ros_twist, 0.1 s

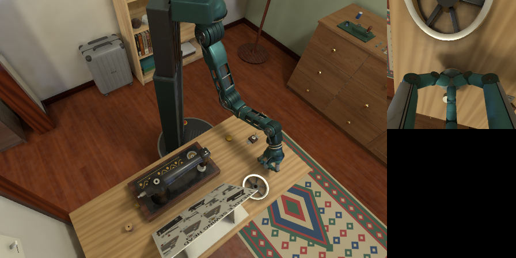R 468 -349 33, 5 -4 -100, -51 86 -7, 8, tips 0 -13 136, 11 6 136, -11 6 137. Base. Camera 126 -900 1113, -6 54 -84, 99 16 3

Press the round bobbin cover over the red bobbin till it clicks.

twist: {linear: {x: -0.113, y: 0.099, z: 0.045}, angular: {x: -0.41, y: -0.41, z: -0.01}}
gripper: {position: 0.000}
thumb: {thumb_x: 0.000, thumb_y: 0.000, thumb_z: -0.011}
index: {index_x: 0.000, index_y: -0.010, index_z: -0.010}
middle: {middle_x: 0.010, middle_y: 0.000, middle_z: -0.010}
cmd_vel: {linear: {x: 0.000, y: 0.000}, angular: {z: 0.00}}
